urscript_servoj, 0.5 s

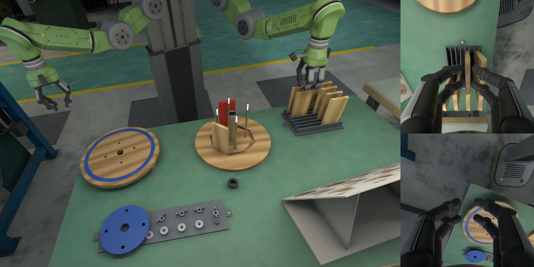R joints 75 -29 84 58 119 149 -52, 175 -557 212, 0 0 -100, -10 99 0, 24, tips 19 -20 147, 18 20 146, -18 20 147, -18 -20 146. L joints 14 4 43 67 117 152 84, 519 308 176, 0 -1 -100, -95 32 0, 17, tips 18 16 146, 18 -16 146, -18 -16 146, -18 16 146. Torso joints 806. Base. Camera 1041 -330 660, -68 25 -68, 42 90 -9
servoj([1.3158, -0.5091, 1.4633, 1.0158, 2.0844, 2.5918, -0.9028]) # right
rq_move(206) # right
set_thumb([0.019, -0.020, 0.147]) # right
set_index([0.018, 0.020, 0.146]) # right
set_middle([-0.018, 0.020, 0.147]) # right
set_ring([-0.018, -0.020, 0.146]) # right
servoj([0.2508, 0.0691, 0.7549, 1.1653, 2.0446, 2.6474, 1.4634]) # left
rq_move(222) # left
set_thumb([0.018, 0.016, 0.146]) # left
set_index([0.018, -0.016, 0.146]) # left
set_middle([-0.018, -0.016, 0.146]) # left
set_ring([-0.018, 0.016, 0.146]) # left
set_torso([0.806])
set_base([0.000, 0.000, 0.0000])

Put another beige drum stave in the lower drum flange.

set_ring([-0.018, -0.021, 0.146]) # right
servoj([0.2584, 0.0760, 0.7434, 1.1697, 2.0398, 2.6485, 1.4964]) # left
rq_move(221) # left
set_base([0.000, 0.000, 0.0002])
